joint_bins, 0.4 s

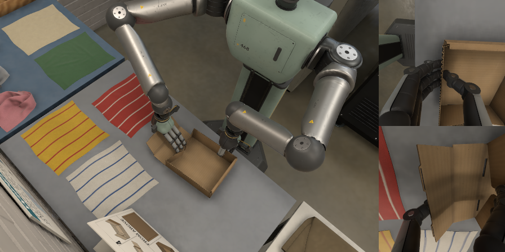R joints 87 38 -115 112 -64 -12 70, 434 -180 40, 0 2 -100, -2 100 2, 93, tips 0 -9 144, 23 100 130, 0 102 129, -23 102 129. L joints 90 15 -122 125 -64 -20 16, 327 70 48, 5 1 -100, 100 -1 5, 0, tips 0 8 144, 23 -7 145, 0 -6 146, -23 -6 145. Torso joints 786. Base. Camera 917 223 1202, -44 -25 -86, -61 78 8

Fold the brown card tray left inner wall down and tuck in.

141 86 119 122 97 136 169 173 128 132 125 128 128 128 128 128 128 128 128 128 127 128 128 128 128 127 127 0 128 128 128 128 128 128 128 128 128 128 128 128 129 128 128 128
